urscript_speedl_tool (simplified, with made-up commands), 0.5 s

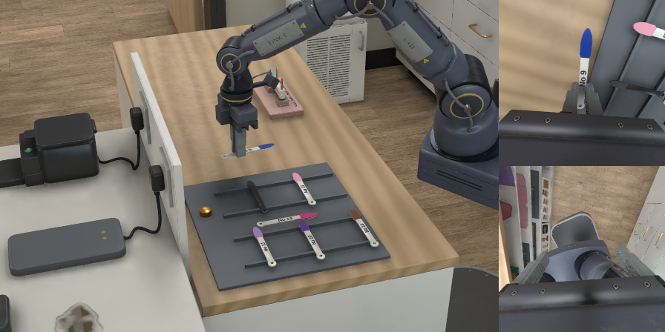R 533 719 1986, 0 100 0, 86 0 51, 110. L -46 932 1577, 0 100 0, 42 0 -91, 11. Base. Camera 1000, -1 53 85, 100 2 0

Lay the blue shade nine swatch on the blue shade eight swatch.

right: speedl(in_tool([0.001, 0.000, 0.000, 0.00, 0.00, 0.00]), a=5)
right: rq_move(0)
left: speedl(in_tool([0.119, -0.129, -0.047, -0.01, 0.01, -0.72]), a=5)
left: rq_move(236)
set_base([0.000, 0.000, 0.000])
